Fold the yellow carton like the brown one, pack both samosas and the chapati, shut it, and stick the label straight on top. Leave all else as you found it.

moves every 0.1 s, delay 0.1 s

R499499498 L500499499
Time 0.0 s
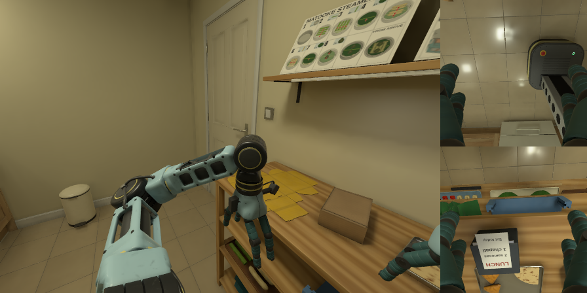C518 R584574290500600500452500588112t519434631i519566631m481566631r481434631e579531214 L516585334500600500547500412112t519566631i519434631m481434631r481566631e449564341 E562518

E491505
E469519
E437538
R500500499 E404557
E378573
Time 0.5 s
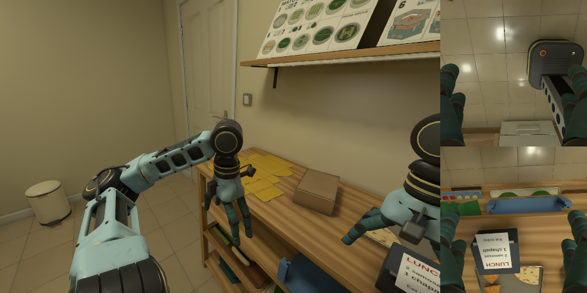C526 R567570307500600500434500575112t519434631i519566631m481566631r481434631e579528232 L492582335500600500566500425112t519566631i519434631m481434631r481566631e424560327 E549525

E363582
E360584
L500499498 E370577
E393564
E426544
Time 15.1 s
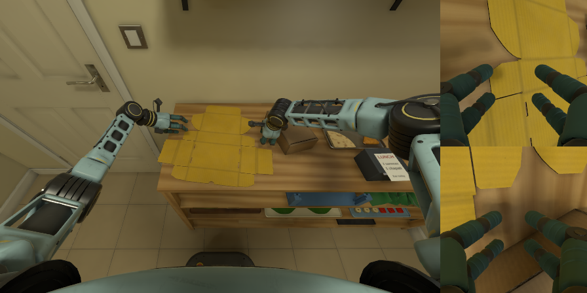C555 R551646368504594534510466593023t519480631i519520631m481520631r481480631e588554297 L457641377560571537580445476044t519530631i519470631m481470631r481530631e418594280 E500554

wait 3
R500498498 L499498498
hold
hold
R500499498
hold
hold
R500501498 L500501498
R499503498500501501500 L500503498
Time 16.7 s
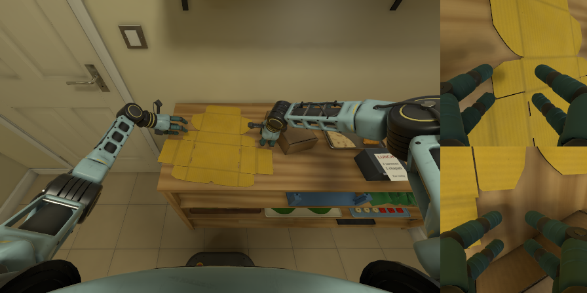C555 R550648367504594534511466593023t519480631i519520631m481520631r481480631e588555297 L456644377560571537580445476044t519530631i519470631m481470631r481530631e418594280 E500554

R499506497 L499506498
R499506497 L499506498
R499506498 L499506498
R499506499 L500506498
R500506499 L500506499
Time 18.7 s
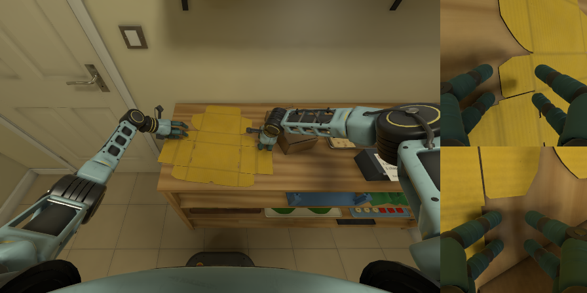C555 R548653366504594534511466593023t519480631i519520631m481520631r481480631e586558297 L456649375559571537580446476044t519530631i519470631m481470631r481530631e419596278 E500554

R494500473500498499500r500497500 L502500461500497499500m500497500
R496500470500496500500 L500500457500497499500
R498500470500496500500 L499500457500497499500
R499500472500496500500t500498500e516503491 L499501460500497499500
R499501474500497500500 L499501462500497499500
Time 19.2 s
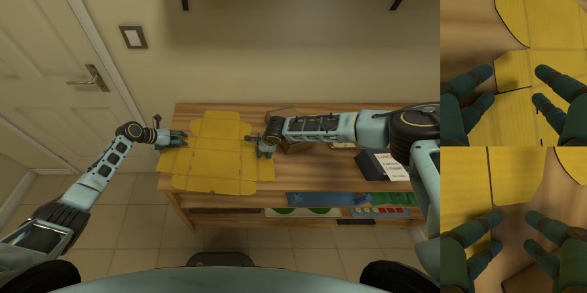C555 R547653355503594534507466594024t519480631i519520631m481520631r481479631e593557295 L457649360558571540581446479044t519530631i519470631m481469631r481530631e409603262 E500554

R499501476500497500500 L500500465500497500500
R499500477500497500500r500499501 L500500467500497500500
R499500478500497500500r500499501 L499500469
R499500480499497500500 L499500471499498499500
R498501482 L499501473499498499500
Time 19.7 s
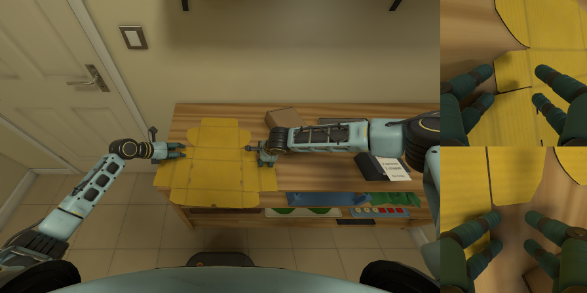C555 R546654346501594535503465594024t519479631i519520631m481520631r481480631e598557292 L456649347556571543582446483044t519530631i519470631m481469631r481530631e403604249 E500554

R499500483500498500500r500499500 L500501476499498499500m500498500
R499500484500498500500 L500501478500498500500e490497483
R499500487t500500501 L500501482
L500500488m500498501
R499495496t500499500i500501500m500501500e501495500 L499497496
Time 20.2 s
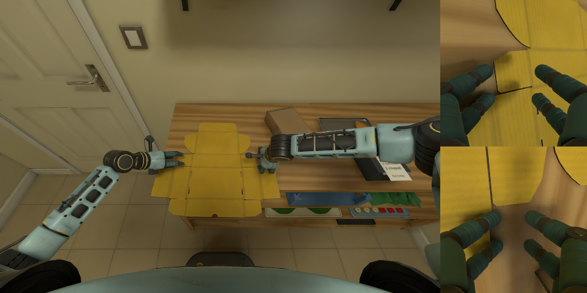C555 R545653340500594534501466594023t519480631i519520631m481520631r481480631e600557290 L455649338554571544583446485044t519530631i519470631m481470631r481530631e399602242 E500554

R499483499t500498500e502488500 L495490503
R492475497498500500500t500492500i500507500m500507500r500493500 L492484511497501499500t500505500i500495500m500493500r500505500
R475478488495500500500t500494500r500494500 L493483520493503497500m500496499
R459487480493500500500t500493500i500509500m500509500r500492500 L496487527488505495500t500509500i500491500m500493499r500509500
R448494475491500500500t500492500i500509500m500509500r500491500e467503520 L499492532484506494500t500506500m500495500
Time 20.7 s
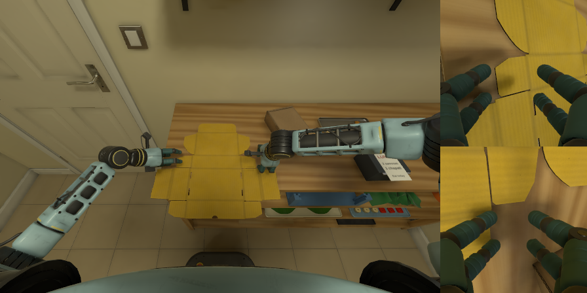C555 R540647337500595531501469595036t519473631i519525631m481525631r481474631e597554293 L453645342557572540581444486052t519534631i519467631m481465631r481534631e399601249 E500554

R444498474491500500500t500493500i500508500m500508500r500492500e462503521 L501495533482507494500t500508500i500491500m500493500r500509500
R443499473490500500500t500490500i500511500m500511500r500489500 L502495534481508493500t500507500i500492500m500493500r500508500
R444499471490500501500i500508500m500508500r500492500 L503495533481508493500t500508500i500491500m500492500r500508500
R444499471490500501500t500488500i500512500m500512500r500488500 L504496533481508494500t500507500i500492500m500492500r500508500
R444499471491499501500t500493500i500508500m500508500r500492500 L505496528483507495500t500505500m500494500
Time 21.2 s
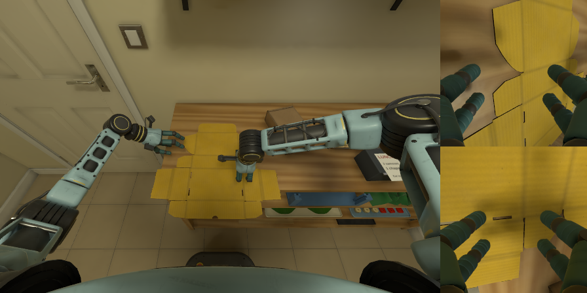C555 R515646324501599516501484599065t519459632i519540631m481540631r481460631e581556300 L454643357568572509573432496078t519547631i519453631m481454631r481546631e412595276 E500554

R444499472491500501500t500488500i500513500m500513500r500487500e454511509 L504496516
R444500472491500501500t500492500i500509500m500509500r500491500e453511506
R445500472491500501500t500488500i500513500m500513500r500487500e453511503
R451504474492500500500 L499499498
R466513482494500500500t500493499i500508499m500508499r500493499
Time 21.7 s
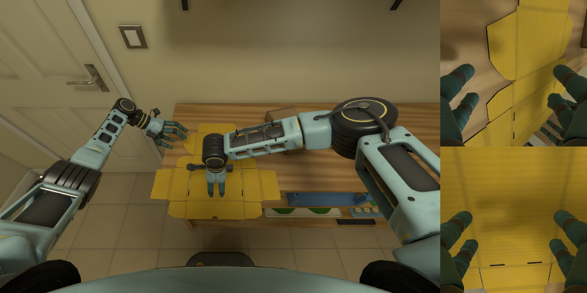C555 R493646313500600504500496600094t518444632i519555632m481555632r481445632e561561302 L455642361571571500571429499083t519550631i519451631m481450631r481550631e419588286 E500554

R482519490
R494515496i500502500m500502500
Rr500499500
L501499498500500500500
hold
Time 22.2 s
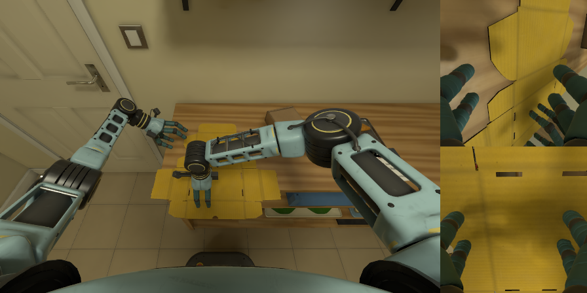C555 R486652310501600500501500600104t518440631i519560631m481560631r481440631e555566301 L455643362570571500571430499083t519550631i519450631m481450631r481550631e419588286 E500554

hold
hold
hold
L502499498
R502500500 L503499498
hold
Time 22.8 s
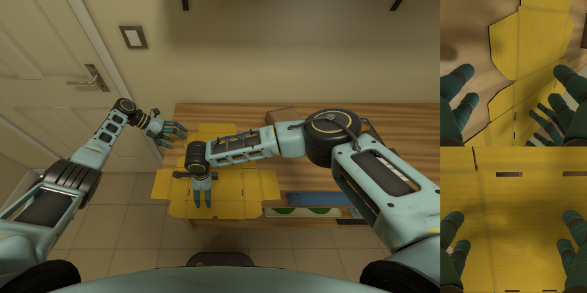C555 R486652310500600500500500600104t518440631i519560631m481560631r481440631e556566301 L455643362570571500571430500083t519550631i519450631m481450631r481550631e419588286 E500554

hold
hold
R501503498500500501500 L506501499
R501507498500499501500 L510503499499500500500
R501510498 L513505500
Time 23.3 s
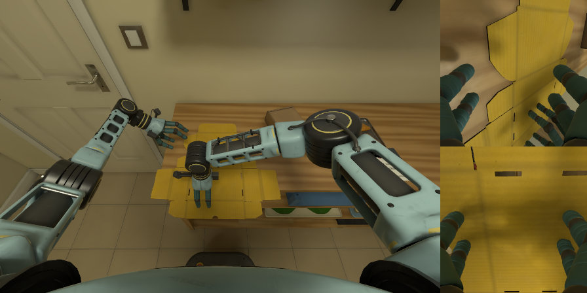C555 R486653310500600500500500600104t518440631i519560631m481560631r481440631e556566301 L456643362570571500571430500083t519550631i519450631m481450631r481550631e420588286 E500554

R501511498501500500500 L513506500
R501508498507500500500 L509505499
R500504496513500500500
R501503496517500500500
R501503496519500500500t500501501e493494501 L503499499i500501500m500501500r500498500
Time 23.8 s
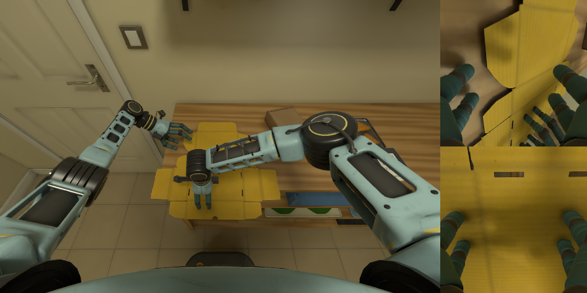C555 R486655310500599512500488599105t518439631i519560631m481560631r481440631e555567301 L459645362570571499571430500083t519550631i519450631m481450631r481550631e423588288 E500554

R501503496520500500500e490496500 L512499499t500495501i500508501m500508501r500492501
R501503496519500501500e489497500 L523500499t500496500i500504500m500504500r500496500
R501502497513500501500 L532501499t500496500i500507500m500507500r500493500
Ri500499500m500499500 L534501498501501499500i500501500m500501500r500499500
L526498496506506499500t500497500i500505500m500505500r500495500
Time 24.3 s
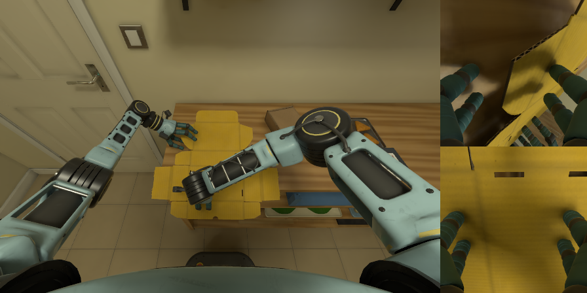C555 R486656309499594533500467594104t518440631i519561631m481561631r481440631e551565301 L469645362571571500571429500072t519545631i519457631m481457631r481543631e426589288 E500554

R500501500t500501500 L516496493511512499500t500492499i500512499m500512499r500488499
L508493491514516499500t500487499i500520498m500520498r500480498
L503492491516517499500t500499500i500498500m500498500r500502500
L501492491516518498500t500504500
L500492491516518498500t500503500i500490500m500491500r500509500
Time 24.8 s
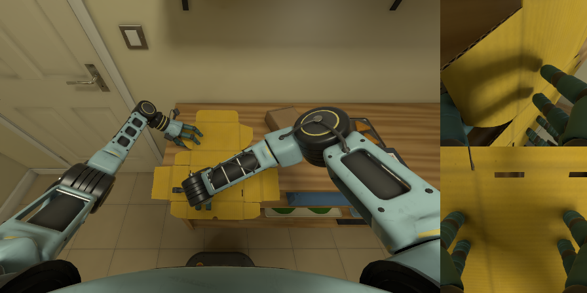C555 R486656309499594534500466594104t518440631i519560631m481560631r481440631e551565301 L473643359571570498567431471060t519539631i519463631m481464631r481536631e425592285 E500554

R501500501494500500500 L500492491516518498500t500501500i500494500m500496500r500504500
R501500502488500500500 L500492490516518498500t500499500i500499500m500501500r500499500
R501500503483500500500r500501500 L498489490515518497500t500495500i500509500m500508500r500492500
R501500503481500500500i500498500 L496487489515519495500t500494499i500512499m500510499r500490499
R501500504480500500500m500498500 L494485487514519494500t500494500i500512499m500509499r500490499
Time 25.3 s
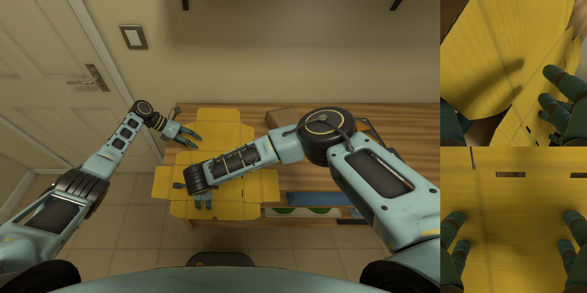C555 R486655309500598519501481598105t518440631i519561630m481561631r481440631e554565302 L472639356573568495552439440056t519536631i519464631m481466631r481534631e421593283 E500554

R501501503480499500500m500498501 L493484486514519493500t500494500i500510499m500509499r500491499
R501501502485499501500t501500499i500497501 L493483485514518492500t500493500i500511499m500508499r500492499
Rt500500499m500497501r500499500 L494483484514518491500t500492499i500512499m500509499r500491499
Rt500499500i500497502m500497501 L493484482514517490500t500492499i500513498m500511498r500490499
L494485481515516489500t500492498i500514497m500513497r500490498e488501491
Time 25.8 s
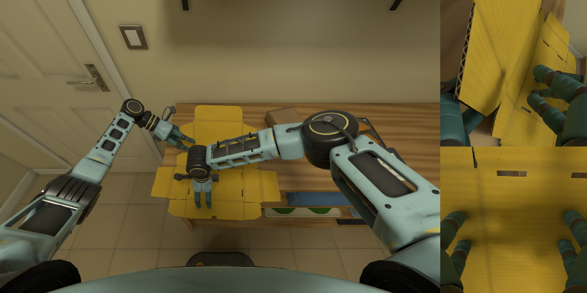C555 R486655310500600502500498600104t519440631i519561631m481561631r481440631e555567301 L469633349579560488526450417034t519525630i519475630m481476630r481521629e417595279 E500554

L495487479517513490500t500492499i500514497m500513497r500490498e485505484
Ri500497501 L496489477519510491500t500493499i500512497m500512497r500491498
L497492476521508491500t500494499i500511497m500511497r500492498
Rm500498501 L498494476522506492500t500495500i500508498m500509498r500494499
L499496476522506492500t500493498i500511496m500512496r500491497
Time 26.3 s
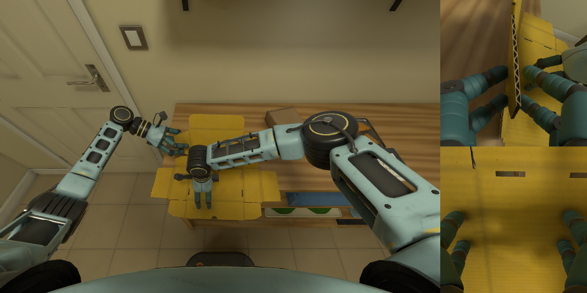C555 R486655310499600501500499600104t519439631i519560631m481560631r481439631e555567301 L467629340585552492507475403009t519515628i519489627m481489628r481508627e410599268 E500554

Rr500501500 L499497476522505493500t500496499i500506498m500507498r500496499
Rt500501500m500498501 L499498475522505495500t500496498i500508497m500509496r500493497
L500499476522504497500t500499500i500504499m500506498r500496498
L501499485516503498500t500498499i500507497m500509496r500492496
L501499494t500497499i500508496m500510495r500491496
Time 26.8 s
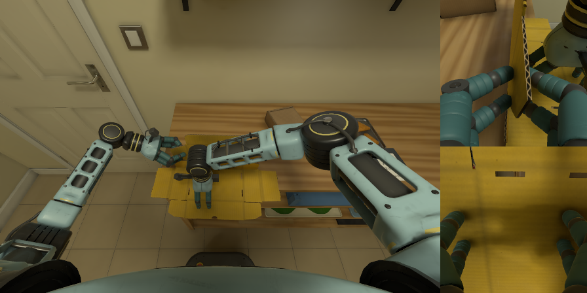C555 R486655310499600501500499600103t519440631i519560631m481560631r481440631e555567301 L466628331588548503500506400000t519510627i519493627m481492627r481507627e405603254 E500554

R501503499 L501499500t500493498i500512495m500514494r500487495
Li500511495
Lr500487494
Li500512494
Rm500499501 L502499499
hold
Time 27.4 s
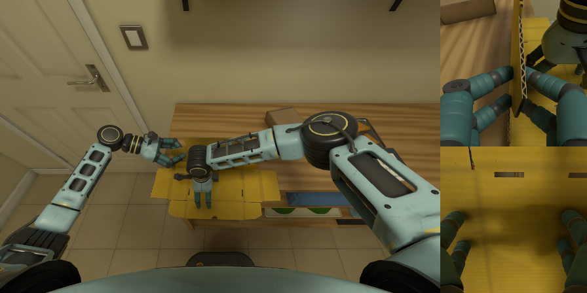C555 R486655310500600502500498600103t519440631i519559631m481560632r481440631e555567301 L466628332588547503499508400000t519508627i519494627m481493628r481507628e405603254 E500554

Ri500499500
hold
Rt500499500
Rm500499500
R504497498
R509487497r500500501
R522481496498500502500t500504501i500494501m500496501r500506502e527486504
R540481497499500506500t500510502i500486503m500487503r500515503e550483502
R555486498499500510500t500513502i500481502m500481502r500520502e568484496 L500500495504501501500t500495498
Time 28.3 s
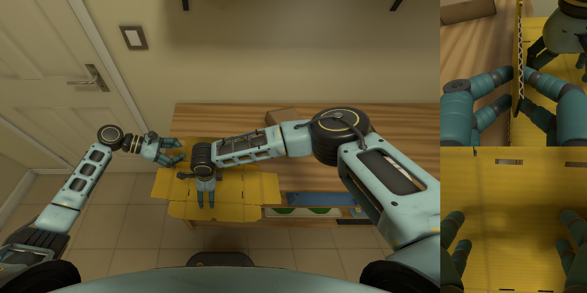C555 R492650309497600501500499600094t519443632i519554632m481555633r481445633e564563302 L467628331588547503499508400000t519508627i519494627m481493628r481507628e405603254 E500554

R565492500499500513500t500500499i500499500m500500499r500499500e581487486 L498500488512502501500
R569496500499500514500t500502499i500496499m500497499r500502499e583489476 L497501482519502501500
R569497500500500515500t500496499i500509498m500508498r500491498 L497503477523502501500r500486493
R569498500500500515500t500500499i500503499m500502499r500497499 L498506476524501501500
R569498501500500514500t500506500i500493500m500493500r500506500 L499509476524501501500
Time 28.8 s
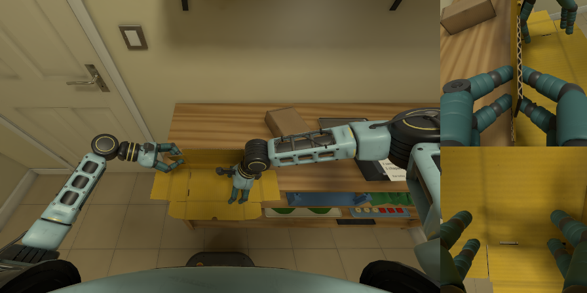C555 R520648310476597500500500600087t519447632i519550632m481551632r481449632e598559291 L465629325588546513497532405000t519508627i519494627m481493628r481507628e402604243 E500554

R569499502500500514500t500501500i500500499m500500499r500499500 L499512477524502502500
R568500503500500514500t500506501i500490500m500490500r500509500 L499514478523504504500i500513493
R559505502500500512500t500499500i500505499m500503499r500498499 L499516480520508507500
R544512501t500499499r500498498 L499516482517511511500
R527516501500499503500i500506499 L499515485513511513500t500498500i500509496m500509496r500490496
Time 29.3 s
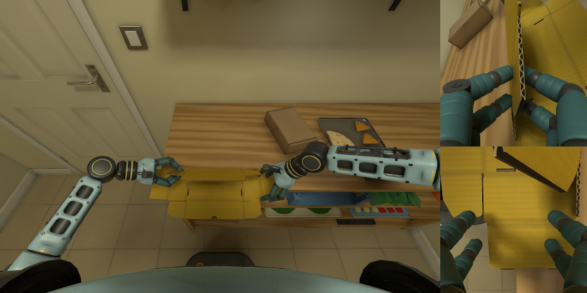C555 R546649312458591500500500600081t519451632i519548632m481548632r481452632e618558271 L465634317586547521487560421000t519508627i519494627m481493628r481507628e401604231 E500554

R512516500r500498499 L498513488509509511500t500499500i500506497m500507497r500493496
R504512500e498502503 L499512488507509509500t500500501i500504498m500505498r500494497
R501506499500500500500e498499504 L500513484507510510500t500501500i500501500m500503499r500496498
L501515481507513511500t500501501i500499501m500501500r500497499
L502517482508515512500t500502500i500498501m500499500r500499499
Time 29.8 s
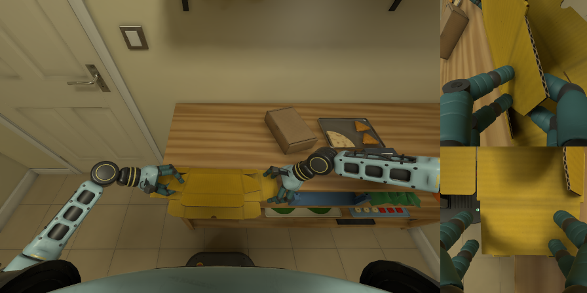C555 R549653312457590501499499600084t519449631i519550631m481550631r481450631e619558270 L465640311580558515466565432002t519511629i519493628m481492629r481509629e399602230 E500554

Rm500501500 L498515485507514510500t500501500i500499500r500499499
L492510489t500499499i500502499m500501499r500499499
L485503494t500501500i500501499m500501500r500502500
R500503499m500501501 L478494500500502502500t500503500i500502498m500500499r500504500
L478486509t500502500m500503499r500503500
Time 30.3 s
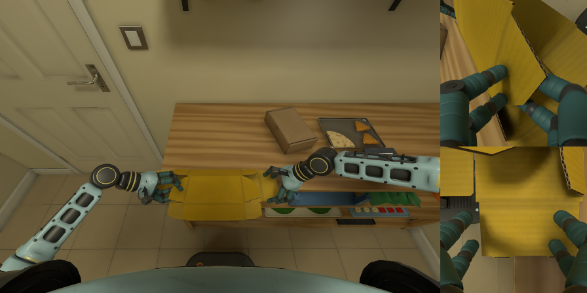C555 R549653312457590501499498600084t519449631i519550631m481550631r481450631e619558270 L460643307576564510452566442012t519514629i519486629m481486630r481511629e396600229 E500554

L484480518t500504500i500499499m500497500r500506501
Rm500501501 L492477525t500513501i500486501m500486501r500515502
L497477529t500513502i500481502m500485502r500516502
L499479531t500510501i500481502m500488501
L499482533i500485501m500493501r500507501
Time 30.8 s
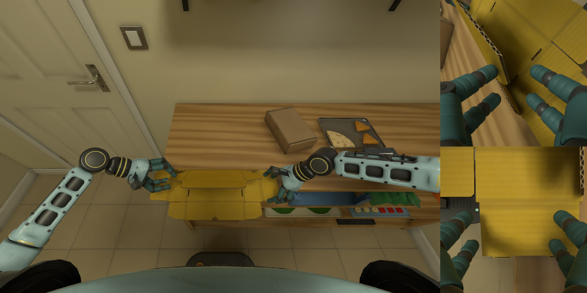C555 R549653312457590501499498600084t519449631i519550631m481550631r481450631e619558270 L456634317576564509451565442041t519527631i519470630m481474631r481526631e395599238 E500554

L498486534t500502500
L496489534t500501500r500502500
Rm500502500 L493492534t500501500i500499500
L490495534i500504501m500499500
L486498533i500507500
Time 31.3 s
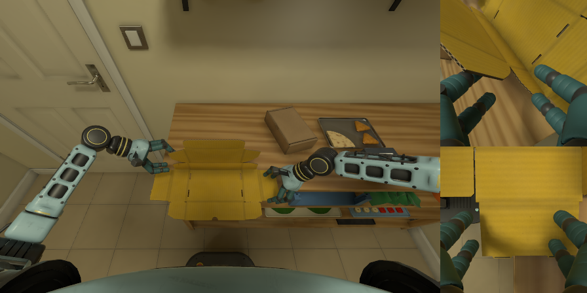C555 R549653312457590501499498600084t519449631i519550631m481550631r481450631e619558270 L453630332576564508451565442051t519530631i519462631m481471631r481530631e398599252 E500554

L482501531i500507500
L483502523i500505500
L489501513i500503500
hold
Rm500503500 L499500501
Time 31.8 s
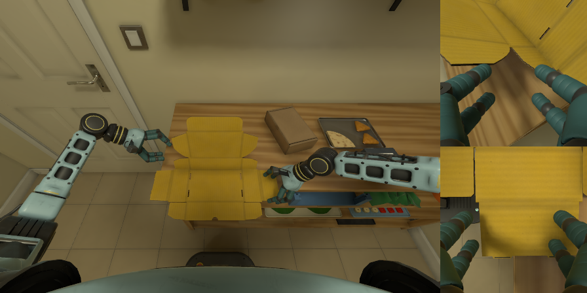C555 R549653312457590501499498600084t519449631i519550631m481550631r481450631e619558270 L448631340576564509451565442044t519530631i519469631m481470631r481530631e400598259 E500554

hold
Rm500503501
hold
hold
L500500501
hold
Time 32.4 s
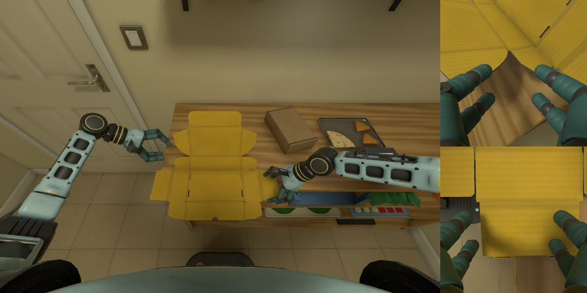C555 R549653312457590501499498600084t519449631i519550631m481550632r481450631e619558270 L447631341576564509451565442044t519530631i519469631m481470631r481530631e400598260 E500554

Rm500503500
hold
hold
R500498500 L493502480500499500500
R500493500m500503499 L486504461500500501500t500503500i500498500m500497500r500503500
R500492499 L489505451502502505500
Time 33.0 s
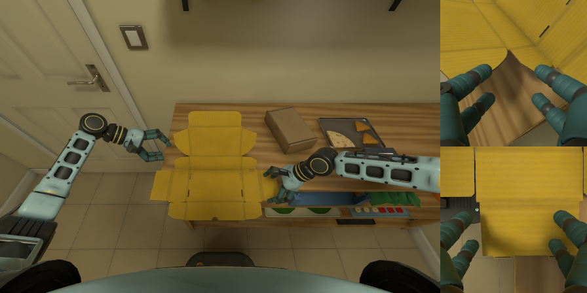C555 R549652312457590501499499600084t519449631i519550631m481551632r481450631e619558269 L446631338576565510452565442044t519530631i519469631m481470631r481530631e397597254 E500554

Rm500500499 L499504454504506509500t500506500i500495500m500494500r500506500
Rm500498500 L510504465505509514500t500505500i500495500m500494500r500506500
L518505475505510517500t500505500i500494500m500494500r500506500
R500500500 L523505483506511518500t500506500i500493500m500494500r500506500
L524505485506511519500t500505500i500494500m500495500r500505500
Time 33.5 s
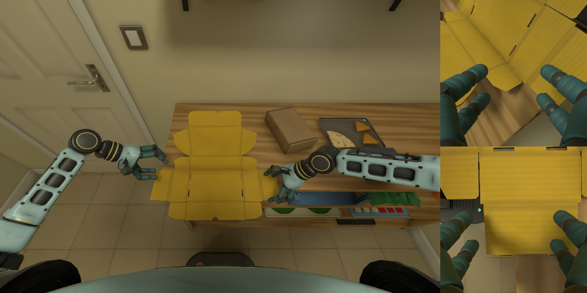C555 R549651312457590500499500600084t519449631i519550631m481551631r481450631e619558269 L448634322564576507436559451058t519537631i519463631m481463631r481537631e392595245 E500554

L524504484507511519500t500507500i500493500m500493500r500507500
L524504484507510518500
L525505485507510518500t500507500i500493500m500492500r500508500
R498499497501500500500t500506500i500495500m500495500r500505500 L525506488506510518500
R489495488506499498500 L526507493506511519500t500508500i500491500m500492500r500508500
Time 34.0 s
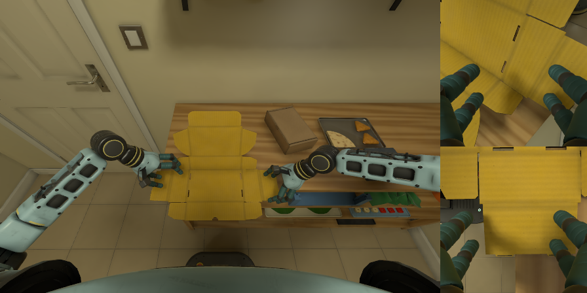C555 R549651312457590500499500600084t519450631i519550631m481551631r481450631e619558269 L458637316541591507415541468076t519547631i519454631m481454631r481546631e393595249 E500554

R477490477511497497500t500506500i500490500m500490500r500511500 L527508498506511519500t500505500i500494500
R468486469515496496500t500506500i500495500m500495500r500505500 L528510503507511519500t500508500i500491500m500491500r500509500
R464485465517496496500t500511500i500490500m500490500r500510500 L528511508507510518500t500505500i500494500m500494500r500506500
R461487465519495496500t500505500i500495500m500495500r500505500 L529512511507510518500t500509500i500490500m500491500r500509500
R458491466521495496500t500505500i500490500m500490500r500505500 L529513513507510518500t500505500i500494500m500494500r500506500
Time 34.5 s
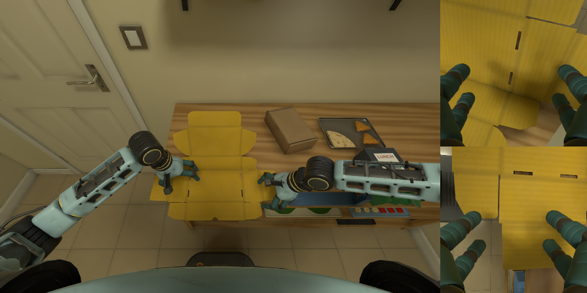C555 R539647301462592514494483598061t519462631i519539631m481540631r481461631e620559267 L469641317516598511403518485097t519557631i519444631m481444631r481556631e405600262 E500554

R456497470522495496500t500505500i500495500m500495500r500505500 L528518514507510517500t500508500i500492500m500492500r500508500
R456501473523495496500i500495500m500495500r500505500 L524523513506509515500
R455504474523495496500t500505500i500495500m500495500r500505500e464546526 L516527510504506510500r500504500
R455505474524495496500t500505500i500495500m500495500r500505500e456550525 L507528505
R455506474524494496500t500505500i500495500m500495500r500505500 L501525502
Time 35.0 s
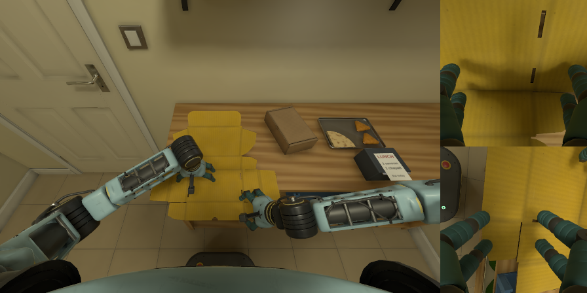C555 R520647289467586540484454587046t519469631i519531631m481532631r481468631e608576276 L478650323496598518400496498112t519566631i519434631m481434631r481566631e417603270 E500554

R455506474523494495500t500505500i500495500m500495500r500506500 L499520501501500500500
R455509475523494495500t500505500i500495500m500495500r500505500 L499513505
R457513479522495495500t500505500i500495500m500495500r500505500e438546501 L500511509
R465521494516496497500t500505500i500495500m500495500r500505500e450532499 L501510508
R474527510510498498500t500501500i500497500m500497500r500503500e465518500 L501509505i500505502
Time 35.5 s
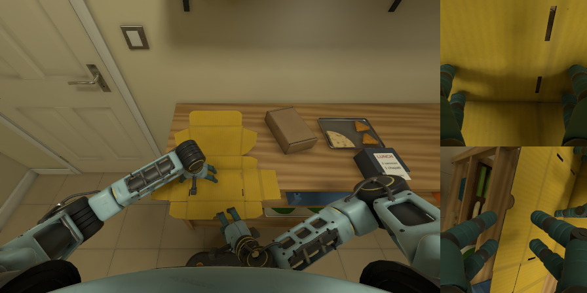C555 R502651281468570564473429565031t519477631i519524631m481525631r481475631e584596281 L479655326498598518400499500112t519567631i519429629m481434631r481566631e419603272 E500554

R484523524t500506498i500490497m500490497r500510497e483505503 Li500507503
R490513529501499500500t500503499i500496499m500496499r500504499e494497507 Lt499498501i500508503
R496505523t500507498i500490497m500490497r500510497 Li500509504
Rt500498501i500503501m500503501r500497501 Lt499497501
Li500510504
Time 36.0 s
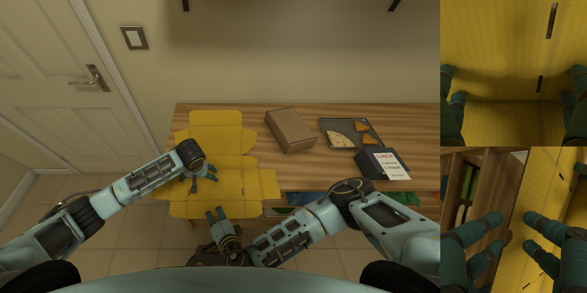C555 R496657289468567567472425560016t519483629i519515629m481516629r481484629e579597282 L479655326499598518400499500112t519568631i519430629m481434631r481566631e419603271 E500554

Rm500505502r500494502 Li500511505
Rr500497501 Lt499496501i500512505
Rr500499501 Li500513505
Lt499496502i500514505
Lt500495502i500512505m500505502r500495502
R500501503 Lt500492503i500516505m500511503r500488503
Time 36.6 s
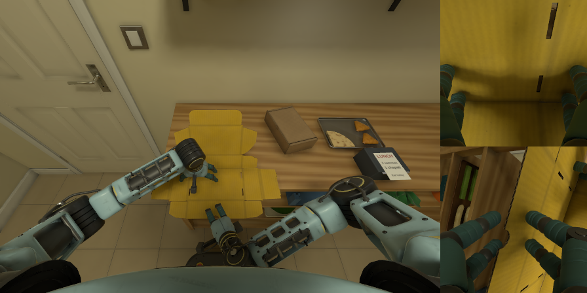C555 R496657289468567567472425560025t519479631i519520631m481521631r481478631e579597282 L479655326499598518400499500112t519567630i519430629m481436632r481564632e418603271 E500554

L500509502t500487504i500522506m500518504r500482504
R500501503 Lt500489504i500521506m500513503r500487503
Lt500491503i500517506m500504501r500495501
Lt500494502i500513505m500497500r500504500
Lt500496501i500510504m500494499r500508498
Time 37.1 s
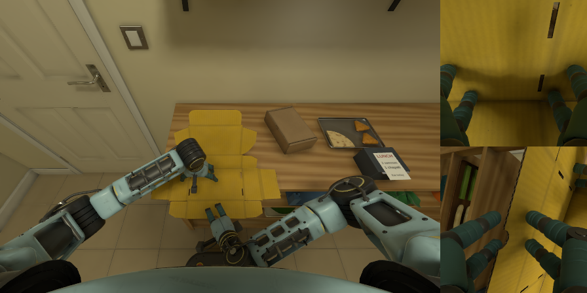C555 R495658290468567567472425560025t519479631i519520631m481521631r481479632e579597282 L479655326498598518400498500112t518564631i519431630m481447635r481552635e418603272 E500554

Lt500498501i500509503m500493498r500508498
R500495501 Lt500499501i500507503m500493498r500508498
R500484498 Li500506503m500494498r500506498
R500474500500501499500 Lt500500501
R500468505r500501499e503490508 Lt500498501i500508504m500499500r500501500
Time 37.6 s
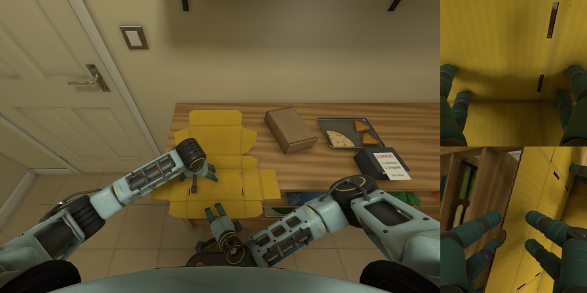C555 R495653289468567567472426560025t519479631i519520631m481521631r481477632e580596282 L479655326498598518400498500112t518565632i519431630m481439633r481562633e419603272 E500554

R500467513e504486511 Lt500498500i500508503
R500469520500500500500r500505498e506483512 Lt500499500i500507503m500499500
R501473526t500502500i500498500m500497499r500508498e508483512 Lr500501500
R502481532t500508498i500489497m500488496r500518495e509483511
R502493536t500513495i500481493m500480492r500528491e508485509
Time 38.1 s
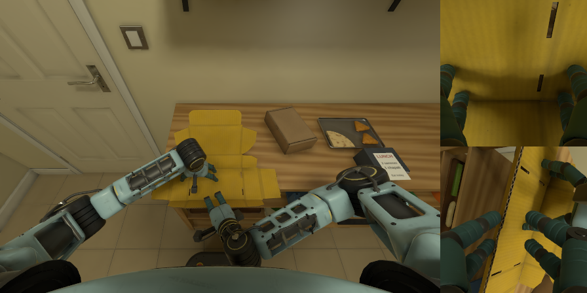C555 R495641297468567567472426561020t519481631i519518630m481518630r481471632e583590287 L479655326498598518400498499112t518565632i519431630m481437633r481563633e419603272 E500554

R502503537t500513495i500480492m500480492r500530490e507488506 Lm500501500r500499500
R502511533t500505498i500491497m500491497r500520494e505492503
R502516528t500499502i500501502m500502503r500508499e503496501
R502513518t500499502m500503503e501498500
R501502504t500498502i500504502m500504503r500499501e501499500
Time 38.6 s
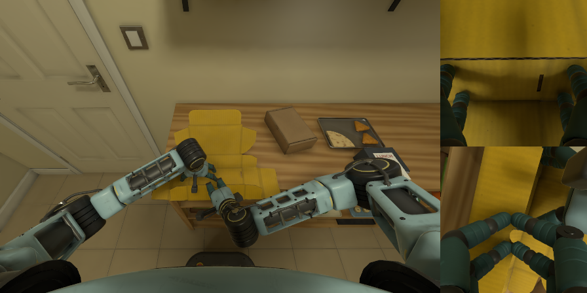C555 R496645308468567567472426561000t519490629i519506627m481505627r481491628e584587288 L479655326498598518400498499112t518565632i519430630m481439633r481562633e419603272 E500554

R501492491m500503502r500499501
R500488482t500497501i500505502m500505502r500497502 Lm500499500
R499490477t500493502i500510503m500511503r500492503 Lr500501500
R499495474t500492501i500511502m500512502r500491502e494508497 Li500507503
R500499470499500500500t500494501i500509502r500491502e494510496 L498509500503500502500
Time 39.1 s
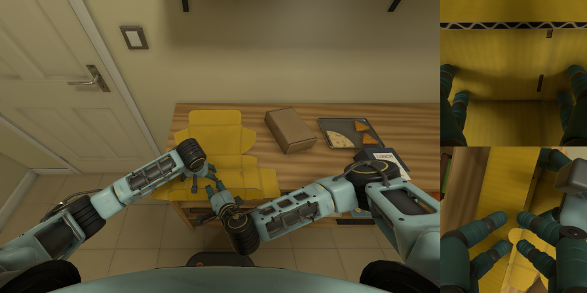C555 R496641301469567567471426560016t519483631i519515630m481515631r481485630e584588288 L479655326498598518400498499112t518565632i519431630m481438633r481563633e419603272 E500554

R504498465498500501500i500505501r500493501e497510494 L498508499508500501500
R509497464495500504500t500497500i500505500m500504500r500493500e509506491 L498507498512500500500
R517499469490499509500i500503500r500497500e528497487 L498506497515500499500
R524503475486499513500t500496500i500504500m500504500r500497500e544487484 L498506497513500498500
R527505480483499515500r500499500
